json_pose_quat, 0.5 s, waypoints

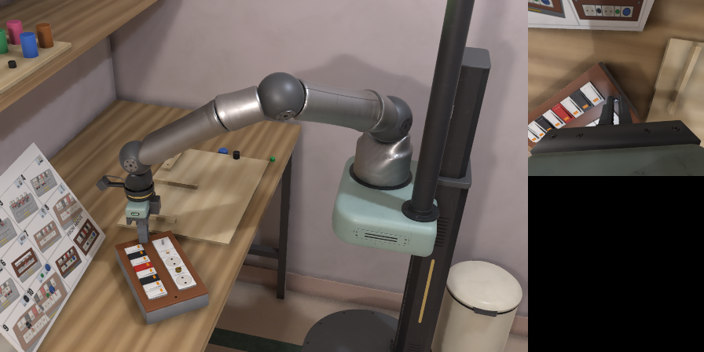R 578 322 56, 0 0 -100, 21 -98 0, 7. Base. Camera 22 1431 996, 19 -83 -53, -97 -24 2
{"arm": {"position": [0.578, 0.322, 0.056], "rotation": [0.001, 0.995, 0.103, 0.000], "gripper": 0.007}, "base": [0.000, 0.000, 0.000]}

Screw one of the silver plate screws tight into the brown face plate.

{"arm": {"position": [0.578, 0.323, 0.056], "rotation": [0.001, 0.994, 0.108, 0.000], "gripper": 0.022}}
